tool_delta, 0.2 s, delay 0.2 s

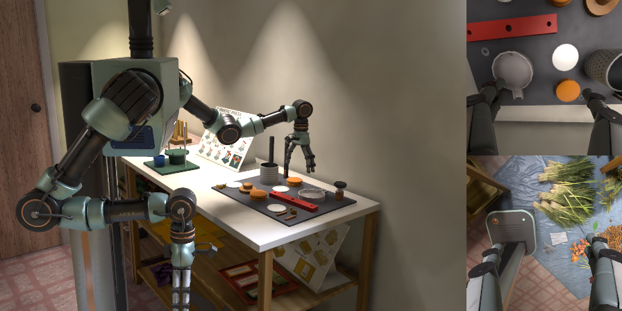R -119 601 866, 0 100 -6, 1 -6 -100, 126, tips 0 -75 146, 12 74 147, -12 74 147. L 277 478 1587, 0 100 0, -55 0 83, 122, tips 0 70 145, 12 -69 146, -12 -69 146. Base. Camera 1426, 0 27 96, 100 -1 0

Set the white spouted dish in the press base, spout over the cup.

R500500500t500500500i500500500m500500500 L501465524500500491501t500500500i500500500m500500500 B500500500
